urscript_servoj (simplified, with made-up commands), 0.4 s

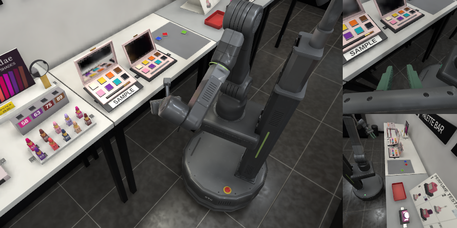R joints -82 27 92 -35 98 139, 284 317 959, 49 -59 -64, -77 -64 1, 30. Torso joints 306. Camera -49 921 1708, 28 -58 -77, -89 -45 1
servoj([-1.4343, 0.4715, 1.6139, -0.6067, 1.7030, 2.4295])
rq_move(185)
set_torso([0.306])

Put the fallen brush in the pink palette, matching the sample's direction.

servoj([-1.4333, 0.4682, 1.6101, -0.6077, 1.7072, 2.4247])
set_torso([0.263])
